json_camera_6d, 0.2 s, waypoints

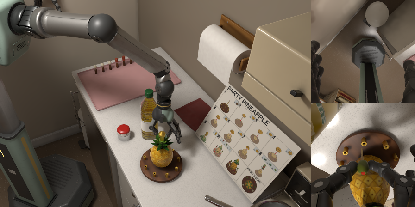R 27 141 1326, -4 88 48, 99 11 -11, 13, tips 0 -16 145, 23 78 144, 0 14 146, -23 79 145. L -637 -571 1798, 0 73 68, 93 25 -26, 126, tips 0 76 145, 23 -74 147, 0 -74 147, -23 -74 147. Base. Camera 1113, 0 -73 -68
{"right": {"position": [0.027, 0.141, 1.326], "rotation": [0.148, -0.467, 0.872, 0.988, 0.106, -0.111], "gripper": 0.013, "thumb": [0.000, -0.016, 0.145], "index": [0.023, 0.078, 0.144], "middle": [0.000, 0.014, 0.146], "ring": [-0.023, 0.079, 0.145]}, "left": {"position": [-0.637, -0.571, 1.798], "rotation": [0.361, -0.632, 0.686, 0.933, 0.248, -0.262], "gripper": 0.126, "thumb": [0.000, 0.076, 0.145], "index": [0.023, -0.074, 0.147], "middle": [0.000, -0.074, 0.147], "ring": [-0.023, -0.074, 0.147]}, "base": [0.000, 0.000, 0.000]}

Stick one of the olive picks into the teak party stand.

{"right": {"position": [0.028, 0.144, 1.330], "rotation": [0.151, -0.464, 0.873, 0.988, 0.107, -0.114], "gripper": 0.000, "thumb": [0.000, -0.009, 0.142], "index": [0.023, 0.078, 0.144], "middle": [0.000, 0.003, 0.142], "ring": [-0.023, 0.079, 0.145]}, "left": {"position": [-0.636, -0.572, 1.799], "rotation": [0.361, -0.632, 0.686, 0.933, 0.249, -0.262], "gripper": 0.126, "thumb": [0.000, 0.076, 0.145], "index": [0.023, -0.074, 0.147], "middle": [0.000, -0.074, 0.147], "ring": [-0.023, -0.074, 0.147]}, "base": [0.000, 0.000, 0.000]}
